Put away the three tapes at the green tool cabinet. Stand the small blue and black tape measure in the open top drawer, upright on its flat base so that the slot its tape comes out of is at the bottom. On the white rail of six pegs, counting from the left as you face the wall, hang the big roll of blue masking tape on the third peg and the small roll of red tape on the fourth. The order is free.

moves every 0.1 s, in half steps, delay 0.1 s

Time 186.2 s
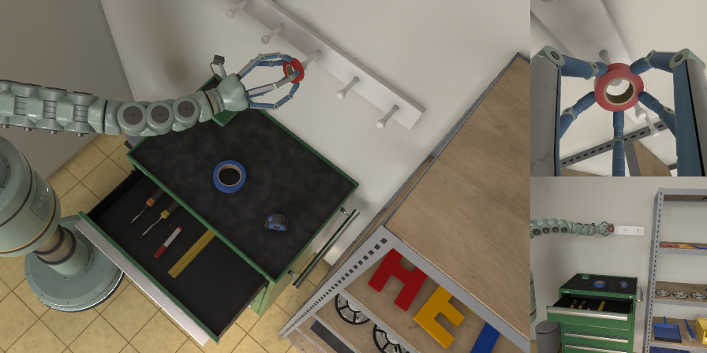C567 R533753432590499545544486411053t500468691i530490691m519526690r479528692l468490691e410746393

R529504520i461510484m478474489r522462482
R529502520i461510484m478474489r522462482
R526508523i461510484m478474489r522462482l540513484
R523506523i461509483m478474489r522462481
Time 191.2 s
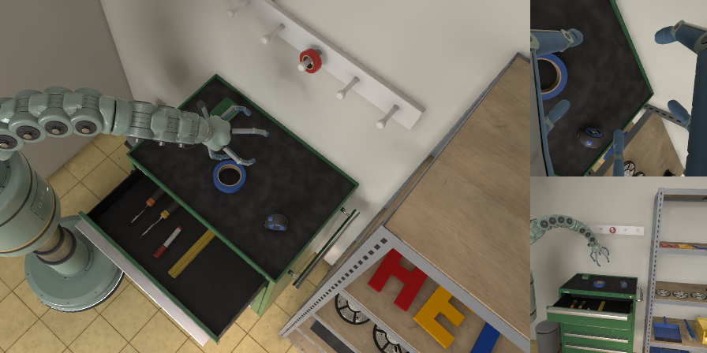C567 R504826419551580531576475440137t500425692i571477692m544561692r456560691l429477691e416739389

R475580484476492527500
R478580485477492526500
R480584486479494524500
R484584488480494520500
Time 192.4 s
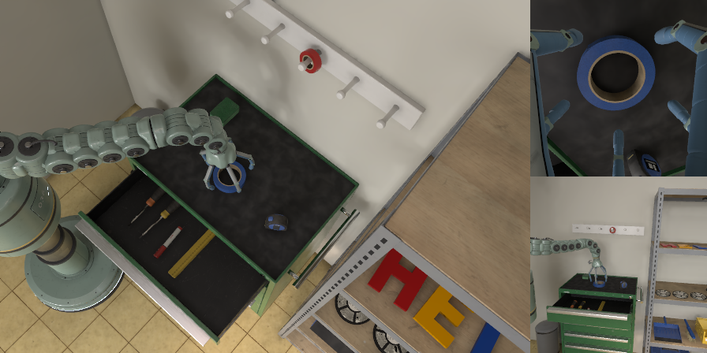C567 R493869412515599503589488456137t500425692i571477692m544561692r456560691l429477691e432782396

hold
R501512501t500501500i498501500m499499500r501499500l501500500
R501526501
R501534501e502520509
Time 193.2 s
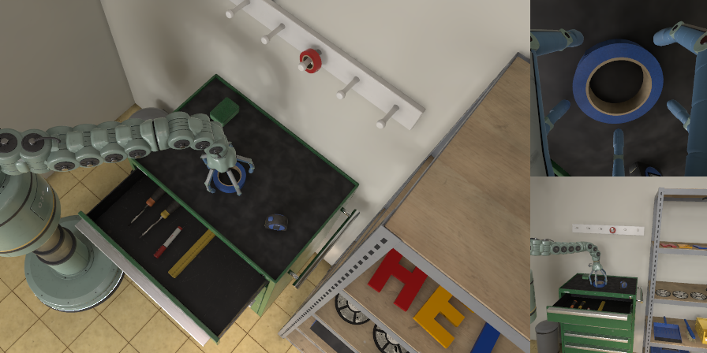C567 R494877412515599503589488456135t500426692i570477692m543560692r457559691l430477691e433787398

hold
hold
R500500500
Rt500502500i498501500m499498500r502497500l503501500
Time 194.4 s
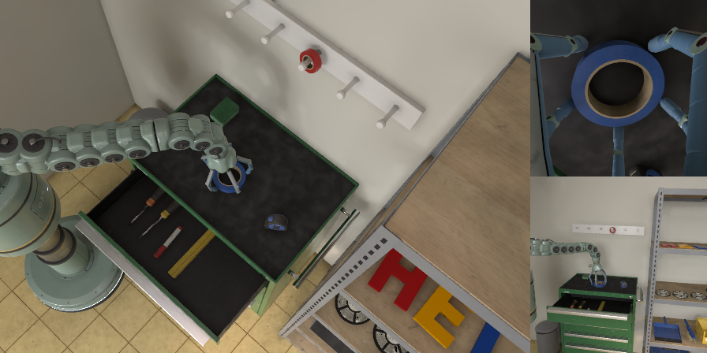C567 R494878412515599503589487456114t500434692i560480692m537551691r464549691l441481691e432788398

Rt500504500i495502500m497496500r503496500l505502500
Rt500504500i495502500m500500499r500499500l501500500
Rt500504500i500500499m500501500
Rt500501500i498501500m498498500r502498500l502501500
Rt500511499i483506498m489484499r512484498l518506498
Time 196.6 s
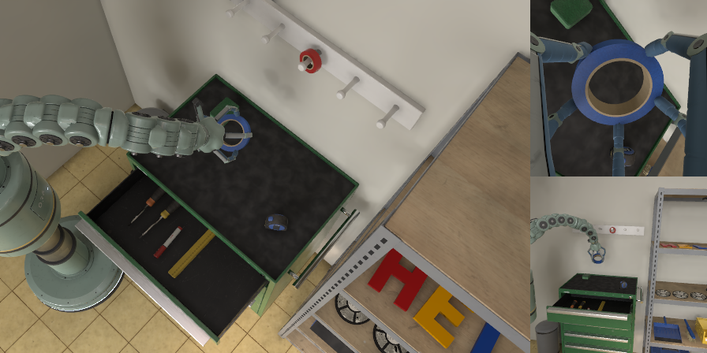C567 R495817421541577549573505431101t500441691i555482691m532545691r467546691l446482691e416735380

R499416514532514490500i456512491r525461490l543513491
R499416514533514489500i456511491r524461490l543513491
R498414515533514489500i456511491r524461490l543513491
R498416515533514489500i456511491r524461490l543513491
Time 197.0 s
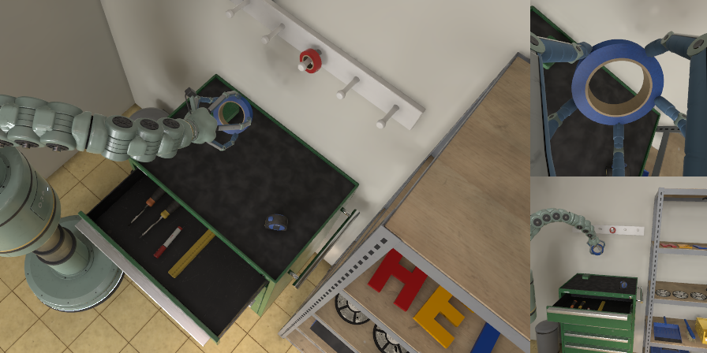C567 R495797425553560561566517426101t500441691i555482691m532545691r467546691l446482691e408728373

R499412514533514489500i456511491m477471494r524460490l543513491
R498416515533514489500i456511491m477471494r524460490l543513491
R502414520533514489500i456511491m477471493r524460490l543513491
R507418526532514490500i456510491m477471493r523460490l543513491
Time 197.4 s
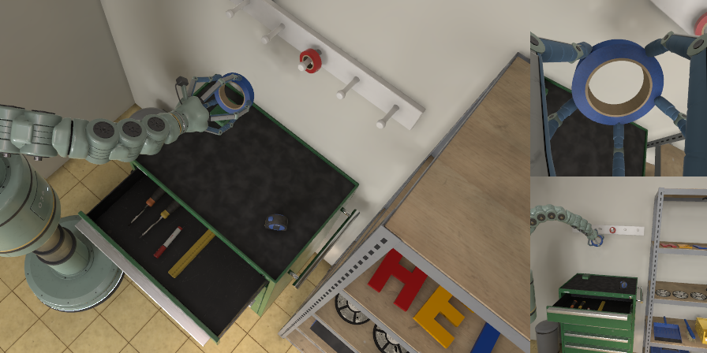C567 R495777429564539566559530425101t500441691i555482691m532544691r467546691l446482691e399725367

R518424535530514489500i456510491m477471493r523460490l543513491
R526434544529514490500i456510491m477471494r523460490l543513491
R532452551525510491500i456510491m478471494r523460490l544513491
R540466550520510493500i456510491m478471494r523460490l544513491
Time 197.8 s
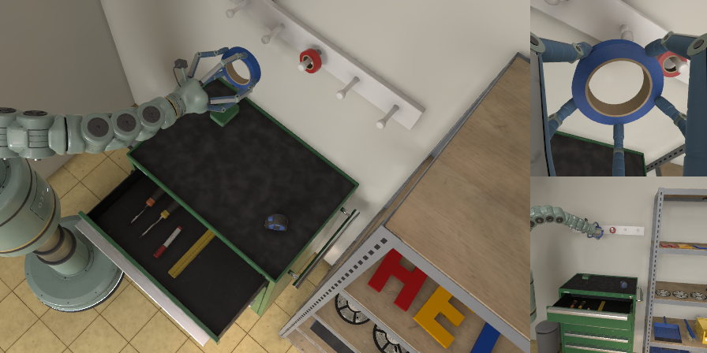C567 R500760438572520567555543428101t500441691i555482691m532544691r467546691l446482691e396727368

R537482545514508495500i456510491m478472494r523460490l544513491
R526490535510506496500i456510491m478472494r523460490l544513491
R514494519i456510491m478472494r523460490l544513491
R504496507i456510491m478472494r523460490l544512491
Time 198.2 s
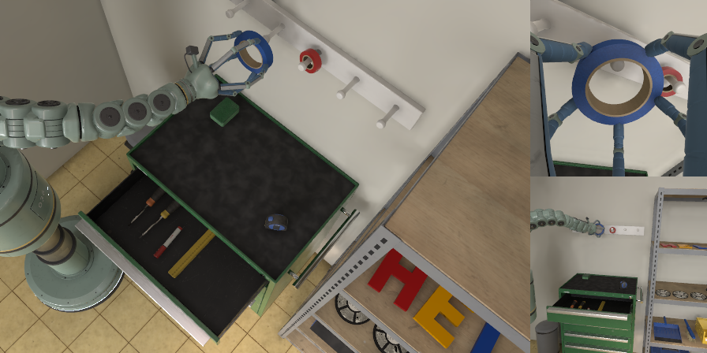C567 R507756446576511564553548430101t500441691i555482691m532545691r467546691l446482691e400732377

Ri456509491m478472494r523460490l544512491
Ri456509492m478472494r523460490l544512491
Ri456509492m478472494r522459490l544512491
Ri456509491m478472494r522459490l544512490
R507502507i456509491m478472494r522459490l544512491
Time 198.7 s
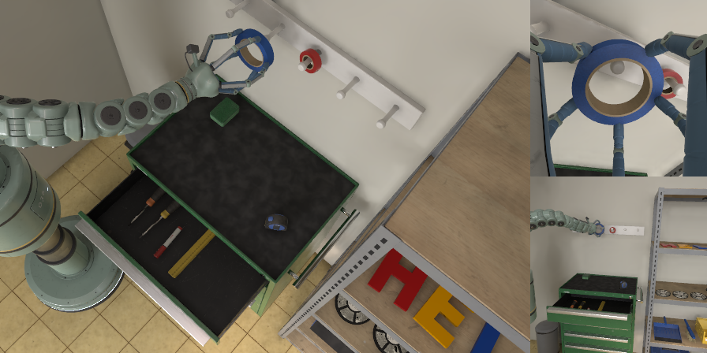C567 R508755446576511564553548430101t500441691i555482691m532545691r467546691l446482691e400733378

R520504522500500497500i456509491m478473494r522459490l544512491
R532508536500502497500i456509491m478473494r522459490l544512491
R534510542t500530496i457509491m478473494r522459490l544512491
R532508539i457509491m478473494r522459490l544512491
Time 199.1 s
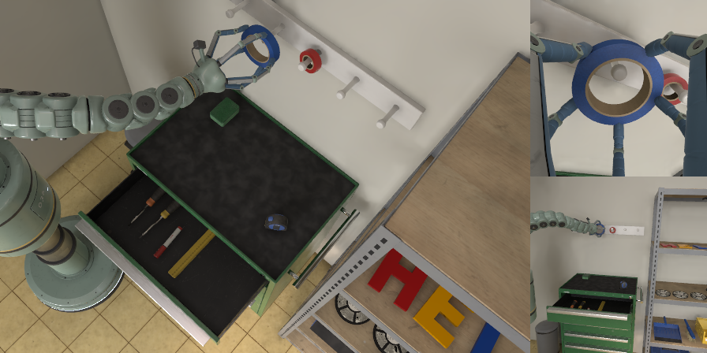C567 R512757452576510564553548430101t500441691i555482691m532545691r467546691l446482691e403735384

R528508531501502499500i457509491m478473494r522459489l544512490
R524512530i457508491m478473494r522459489l544512490
R521510527i457508491m478473494r522459489l544512490
R517512519i457508491m479473494r522459489l544512490
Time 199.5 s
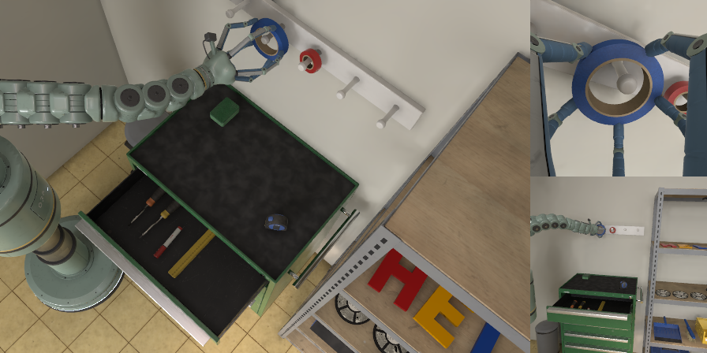C567 R518759459576510564553548430101t500441691i555482691m532545691r467546691l446482691e408739394

R512512513i457508491m479474494r522459489l544512490
R505514509t499531495i457508491m479474494r521459489l544512490
R503516503i457508491m479474494r521459489l544512490
R501512501i457508491m479474494r521459489l544512490
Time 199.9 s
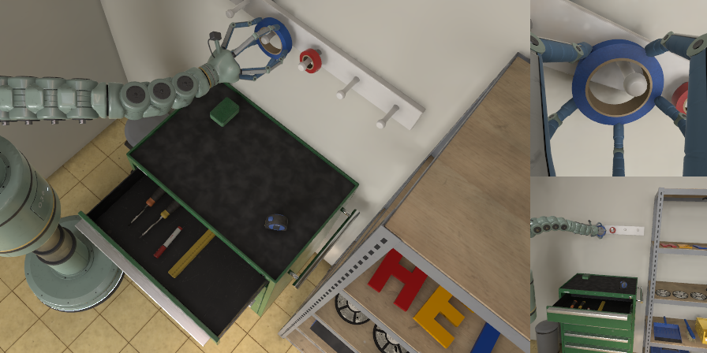C567 R520761461576510564553548430101t500441691i555482691m532545691r467546691l446482691e410743399

Ri457508491m479474494r521459489l544512490
Ri457508491m479474494r521459489l544512490
R499498499i457508492m479474495r521459490l544512491
Ri457507492m479474495r521459490l544512491
R500500500t500516499i478504498m489487499r511478497l523506498
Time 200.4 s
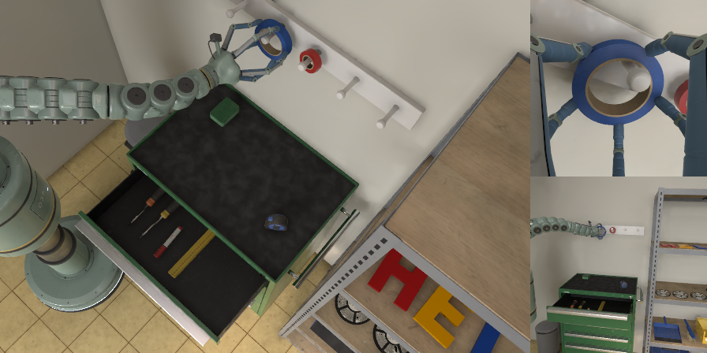C567 R521763461577509564553548430101t500441691i555482691m532545691r467546691l446482691e410744399

Rt500499500i499500500m500500499r500499500l500500501
R500502500i501500500m501501500r500501500l499500500
Rt500499500i501500500m501502500r499501500l499500500
Rt500499500i501500500m502502501r499501500l499500500
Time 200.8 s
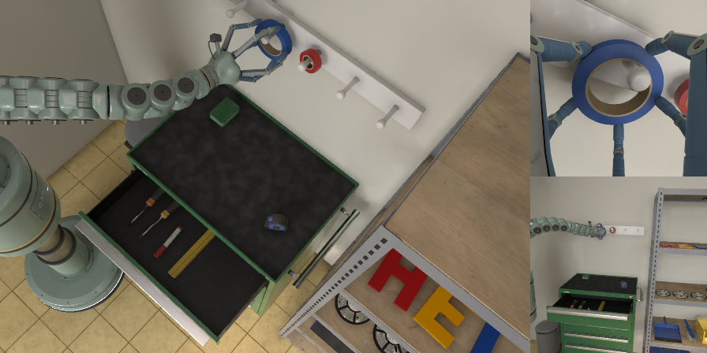C567 R521763461577509564553548430104t500439691i557481692m533545691r465548691l444482692e410744399

Rt500498500i502499500m502503500r499501500l498499500
Rt500492500i508498500m506508500r495507500l492498500
Rt500488500i512496500m509512500r492510500l488496500
R491498492t500489500i511496500m508511500r493510500l488496500
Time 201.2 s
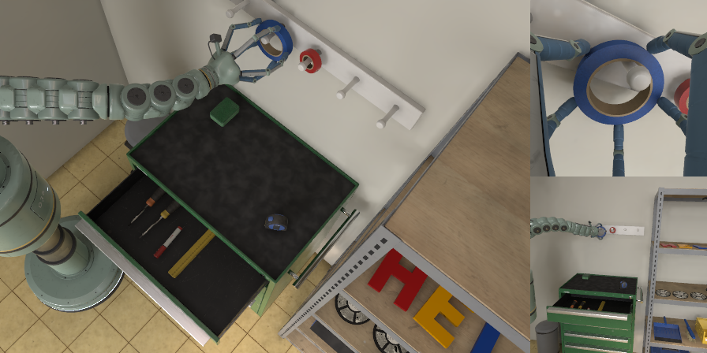C567 R521763461577509564553548430113t500436691i561480692m536549691r463551691l440481691e410744399

R476494479
R461492465
R450496456
R450496459e465472422
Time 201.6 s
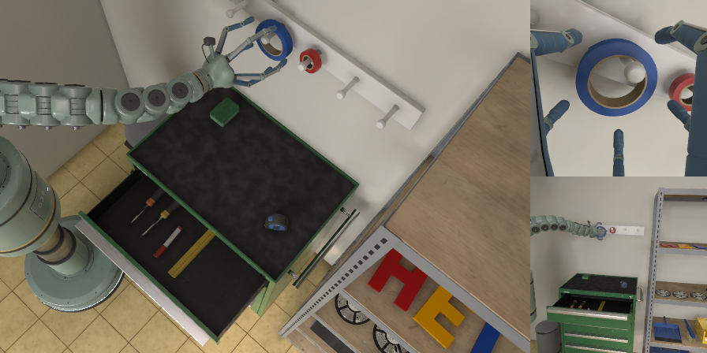C567 R516762457577509563553548430137t500425691i571477692m544560691r456560691l429477692e407742393

R455494465e477474432
R470496476e481484455
R487500488e494492478
hold
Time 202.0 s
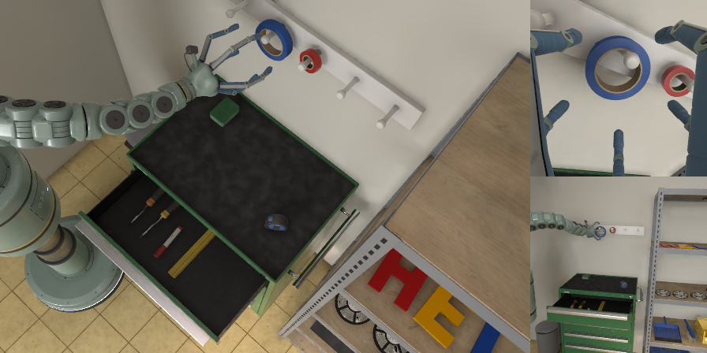C567 R507761450577508563553548430137t500425691i572477692m544560691r456560691l428477692e400738380

R500502500
hold
hold
hold
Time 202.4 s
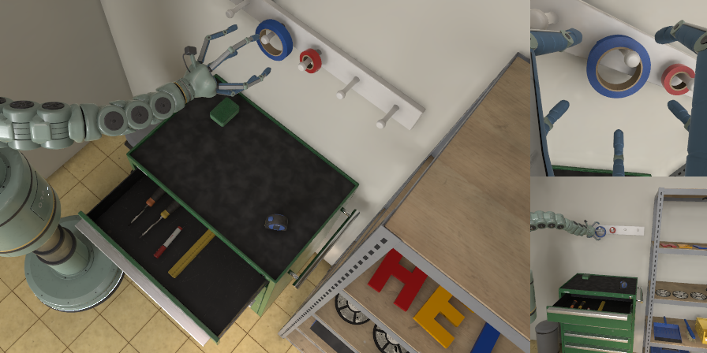C567 R506761450577509564553548430137t500425691i572477692m544560691r456560691l428477692e400738379

hold
hold
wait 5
R502518482493500501500t500512500i496501500m496495500r503495500l505502500
R505538463483500502500t500517500i490503500m493490500r507491500l511503500
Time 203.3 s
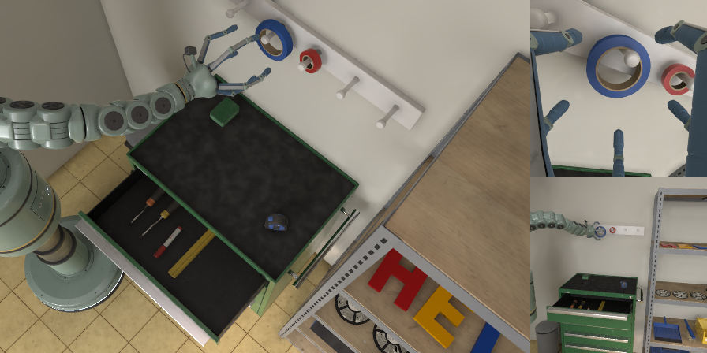C567 R506761449577510564553548430137t500425691i571477692m544560691r456560691l429477691e400738379

R507556448474500504500t500513500i489503500m492490500r507490500l511504500
R509568438470500505500t500503500i489503500m492490500r507490500l511504500
R508576431468498507500i489504500m493490500r507490500l511504500
R508578431466498507500t500502500i489504500m497496500r506492500l511504500
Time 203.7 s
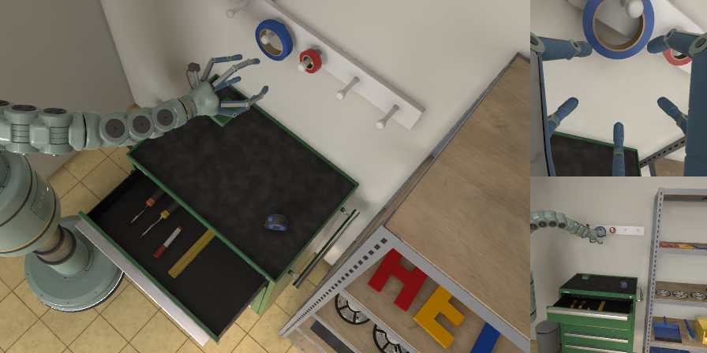C567 R508775437576523560552534421105t500440691i558481692m534547691r466547691l443481691e402736374

R508578434464498508500t500506500i496501500m497496500r503496500l505502500
R507574435464500508500t500509500i496501500r502498500l503501500
R508576434466500507500t500502500i493502499m496494500r504494499l507502499
R508576434464500505500t500511499i479507497m488483497r512483497l520507497
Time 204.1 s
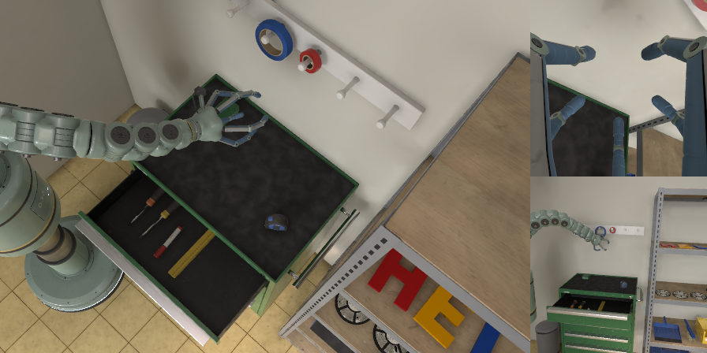C567 R509793422574542552551515415090t500447691i550484692m530541691r470541691l451484691e405735371

R508576434463498506500t500502500i498501500m499498500r501499500l502501500
R508576434464500508500i507498501m504506501r495507501l492498501
R508578434464500508500
R508578437464500505500
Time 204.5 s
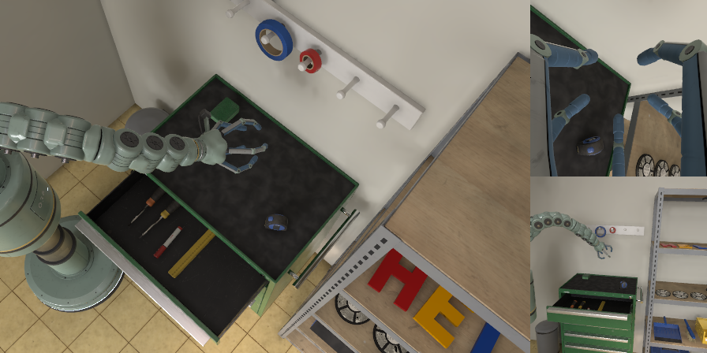C567 R511808408572555542551498414081t500450691i544486691m527537691r473537691l457486691e410737371

R509574435464500505500
R508574434464500505500
R509578435464500505500
R509576435464500505500
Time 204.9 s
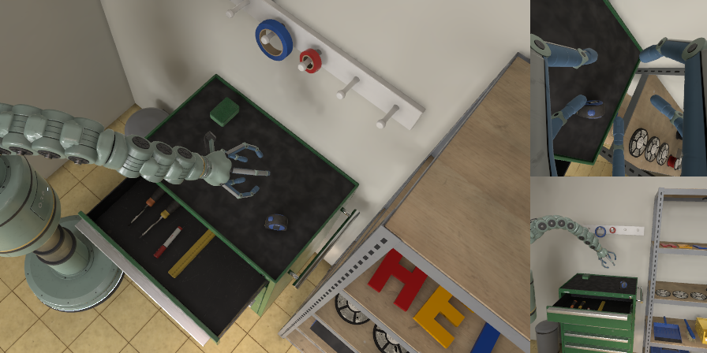C567 R513828391569569524553475419088t500450691i548485691m529540691r470541691l452484691e415742372

R509574438467502505500
R510574443470502505500
R517572453471500504500
R523570463476500503500
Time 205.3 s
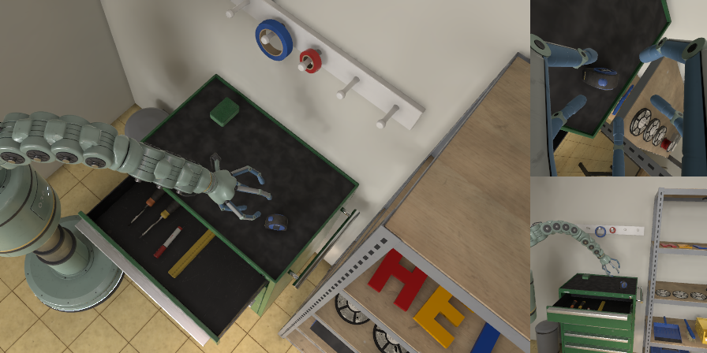C567 R515844377566575506554458427088t500450691i548485691m529540691r470541691l452484691e421752374

R534566475480500502500
R538562482483500502500
R533548486487500501500
R526534490492502500500
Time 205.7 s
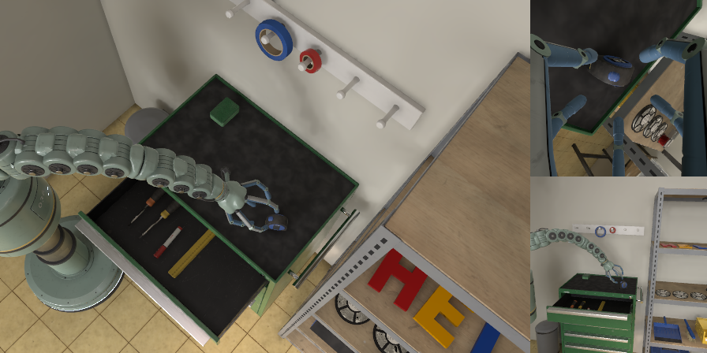C567 R522859372564577496556450434088t500450691i548485691m529540691r470541691l452484691e427767375

R514518495
hold
R500498500499500499500
hold
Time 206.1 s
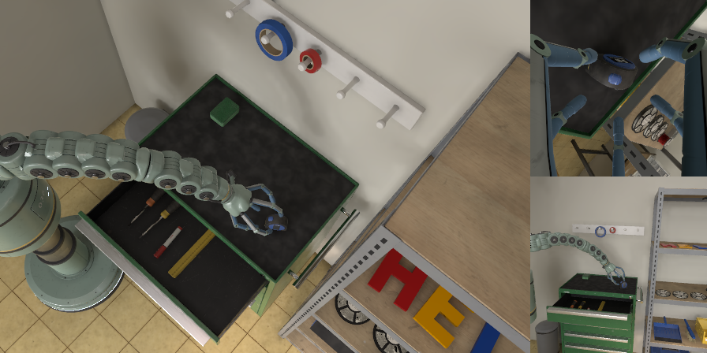C567 R525862371564577494555448435088t500450691i548485691m529540691r470541691l452484691e430774376

hold
R509512498
R517522498
R521528497
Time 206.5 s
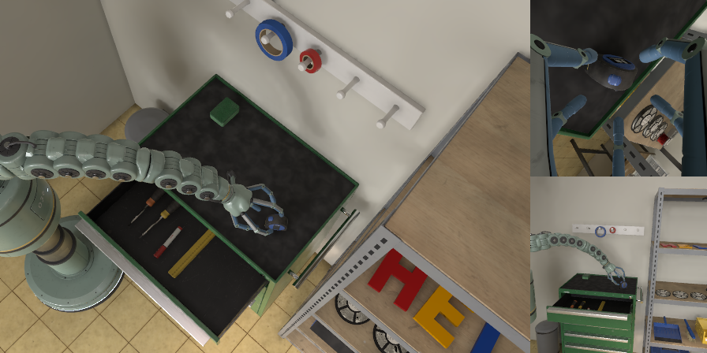C567 R526863371564577493556448435088t500450691i548485691m529540691r470541691l452484691e430775376

R521526497
R520528498
R523526498
R520526498500502500500
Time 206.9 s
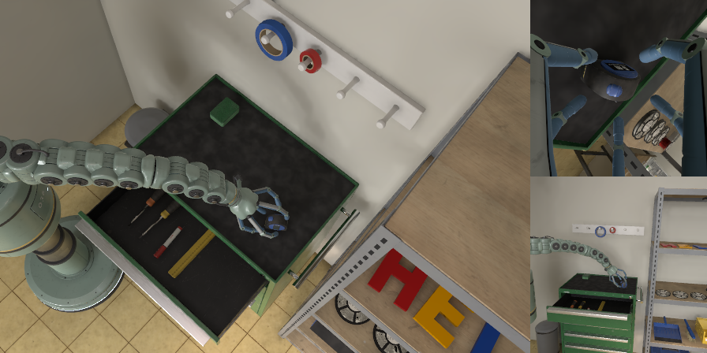C567 R530868370564577493556448435088t500450691i548485691m529540691r470541691l452484691e432786375

R514520498
hold
R501504499
hold
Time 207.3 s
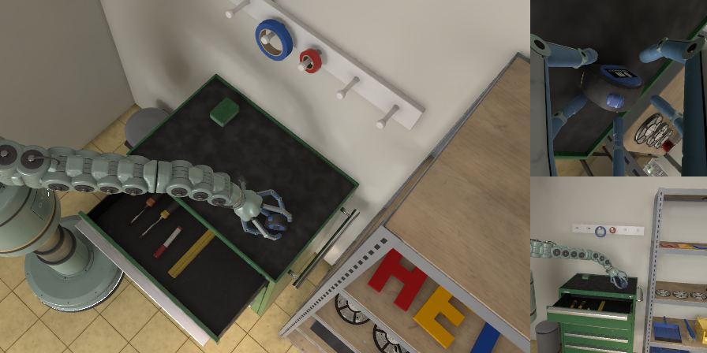C567 R533873370564577493555448435088t500450691i548485691m529540691r470541691l452484691e433796375

hold
Rt500503500i497501500m498498500r502498500l503501500
Rt500505500i495502500m497496500r503496500l505502500
Rt500505500m497496500
Rt500505500i495502500m497496500r503496500l504501500
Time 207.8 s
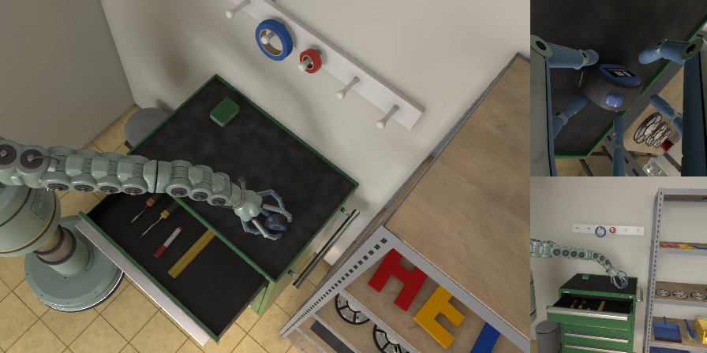C567 R533872370564577493555448435083t500452691i545485691m528538691r472539691l455485691e433796375

Rt500504500i495502500m497496500r503496500l504501500
Rt500505500i495502500m497496500r503496500l504501500
Rt500505500i495502500m497496500r503496500l504501500
Rt500505500i495502500m497496500r503496500l504501500
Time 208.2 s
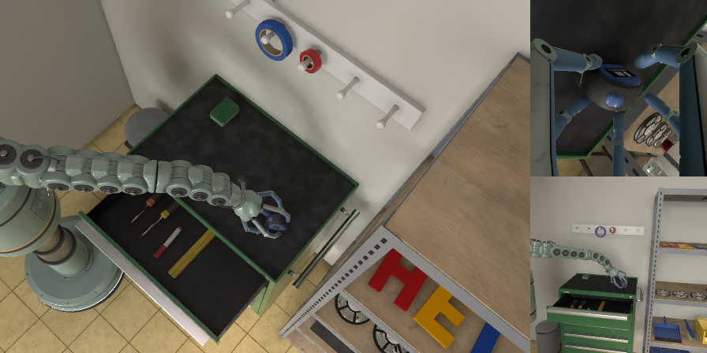C567 R533872370564577493555448435071t500459691i539487692m524533691r475534691l460487691e433796375

Rt500505500i495502500m497496500r503496500l504501500
Rt500505500i495502500m497496500r503496500l504501500
Rt500505500i495502500m497496500r503496500l504501500
Rt500499500i495502500m497496500r503496500l500500501
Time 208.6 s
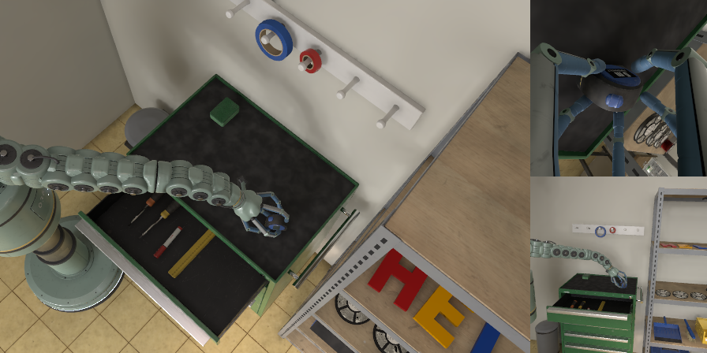C567 R533873370564577493555448435058t500465692i532490692m520528691r479529691l464488691e433796375

Rt500499500i495502500m500499500r503496500l499500500
Ri495502500
Ri495502500r503497501
Ri495502500r502497500
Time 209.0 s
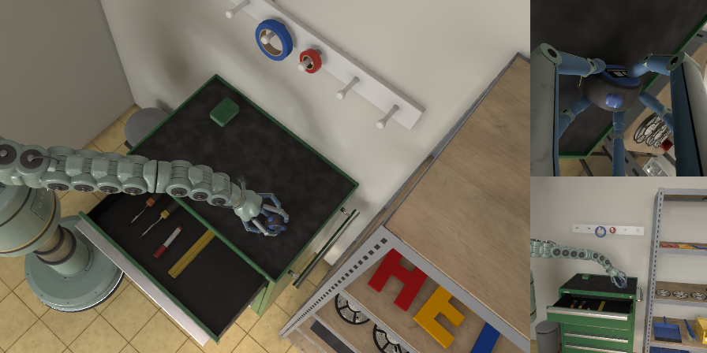C567 R533872370564577493555448435054t500464692i526492692m520527692r483524691l464488692e433796375

Ri495502500r503496500
Ri495502500r503495500
Ri499500500r503496500
Rr503496500
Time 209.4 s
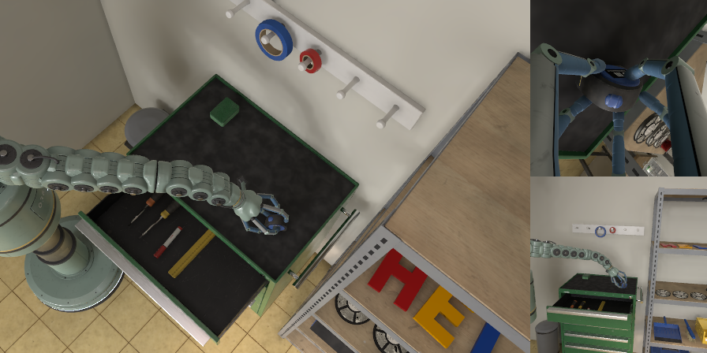C567 R533872370564577493555448435050t500464692i520493692m520527692r486519692l463488692e433796375

Rt500511497i485505494m491488496r508488495l514505496
Rt500522493i471510487m482475490r517477488l529509491
Rt500530490i460513480m476467484r524467480l538512486
Rt500528490
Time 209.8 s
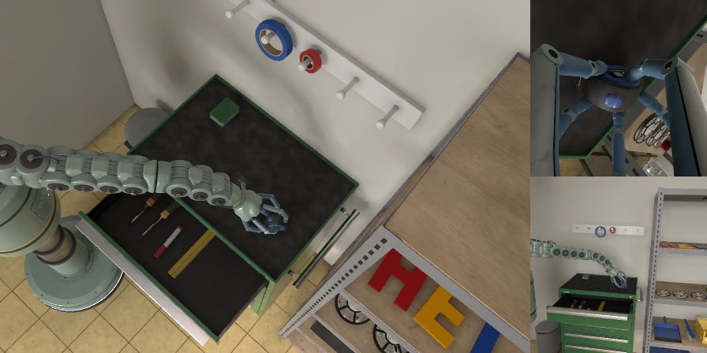C567 R533872370564577493555448435044t500467691i519494691m518525691r488517691l467489690e433796375

hold
Rt500526491
R499496499
R493476493
R484454482500502500500
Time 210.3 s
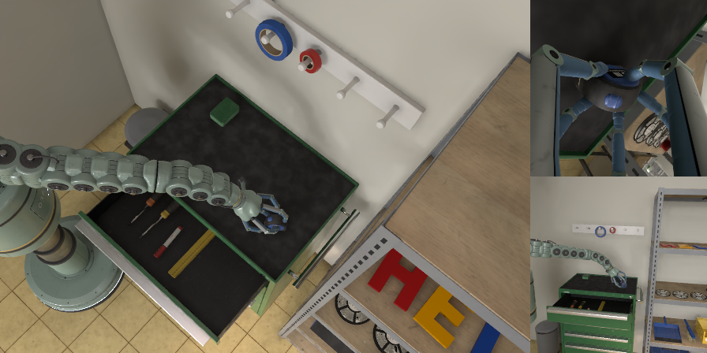C567 R533872370564577493555448435042t500468691i519494691m517524691r488517691l468490690e433795375

R468442464500504500500
R451452448500506500500
R436474434500508500500
R426492426501508501500
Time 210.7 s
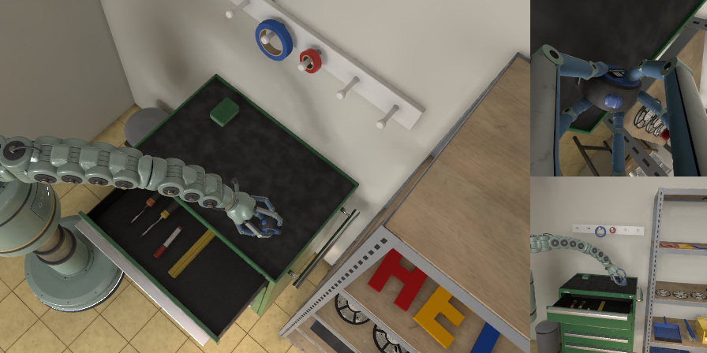C567 R528864364564576491553448434042t500468691i519494691m517524691r488517691l468490690e430777372

R425502422501508501500
R427504421499508501500
R432504430500508503500
R441500437500508500500i462514481l535512487
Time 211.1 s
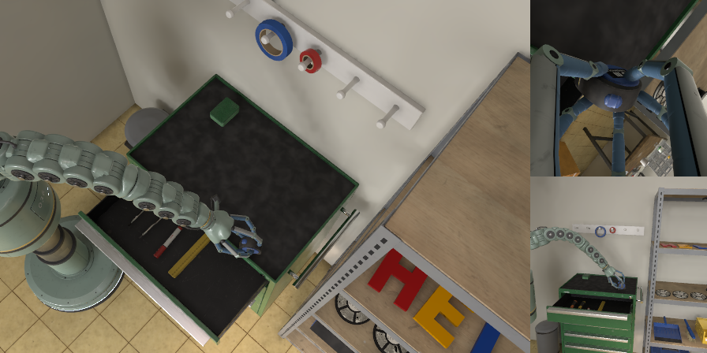C567 R510863346564576487549448430042t500468691i519494691m517524691r488517691l468490690e423766363

R442512441500508503500i462514480r524469481l535513487
R441526437500508503500i462514481r524469481l535513487
R445542442500506500500i462514481r524469481l535513487
R460560455500506500500i462514480r524469480l535513487
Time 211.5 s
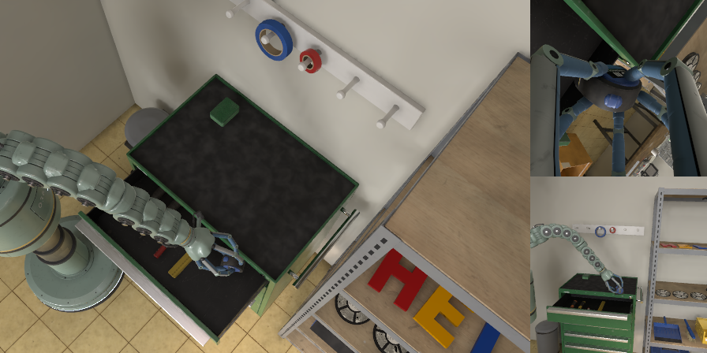C567 R497866333562577484545448427042t500468691i518494691m517524691r488517691l468490690e417763353

R473578473500506503500i462514480r524469480l535513487
R488586487i462514481r524469481l535513487
R495590494500504500500i463514481r524469481l535513487
R499586499i462514481r525469481l535513487
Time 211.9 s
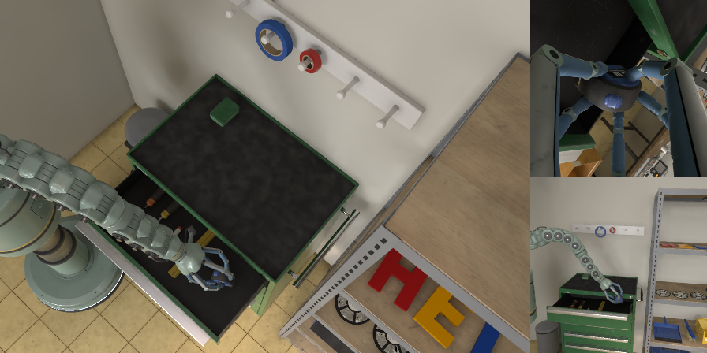C567 R491881326562577482542448426042t500468691i519494691m517524691r488517691l468490690e417776348

R500576500i462514480r525469481l535513487
R499558501i462515481r525469481l535513487
R499538501i463514481r525469481l535513487
R500518503500502500500i463515481r525469481l535513487
